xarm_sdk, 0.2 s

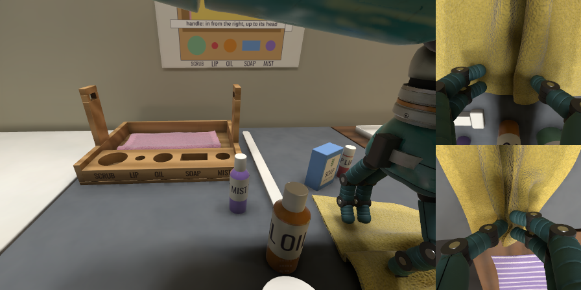R 300 -398 812, 0 0 -100, 99 -15 0, 1, tips 0 -9 145, 12 10 146, -12 9 146. L 331 -231 794, 0 0 -100, -99 13 0, 53, tips 0 35 145, 12 -34 146, -12 -34 146. Base. Head -9 26. Camera 194 -14 998, 89 -14 -43, -15 -99 0
right.set_servo_cartesian([300.3, -398.1, 812.5, 179.8, 0.2, 81.5])
right.set_gripper_position(9)
right.move_thumb(0.0, -9.0, 144.7)
right.move_index(11.5, 9.6, 145.9)
right.move_middle(-11.5, 9.3, 146.5)
left.set_servo_cartesian([331.1, -230.6, 793.6, 179.8, -0.1, -97.7])
left.set_gripper_position(356)
left.move_thumb(0.0, 35.5, 145.2)
left.move_index(11.5, -34.5, 146.3)
left.move_middle(-11.5, -34.3, 146.1)
base.move(0.0, 0.0, 0.0)
head.move(-8.6, 25.8)

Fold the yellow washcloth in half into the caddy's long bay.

right.set_gripper_position(0)
right.move_thumb(0.0, 2.7, 139.0)
right.move_index(11.5, 0.8, 142.1)
right.move_middle(-11.5, -0.7, 142.4)
left.set_servo_cartesian([331.9, -229.7, 788.5, 179.3, -0.1, -97.2])
left.set_gripper_position(360)
left.move_thumb(0.0, 35.8, 145.2)
left.move_index(11.5, -34.9, 146.4)
left.move_middle(-11.5, -34.7, 146.2)
base.move(-0.1, 0.0, 0.0)
head.move(-8.5, 25.8)
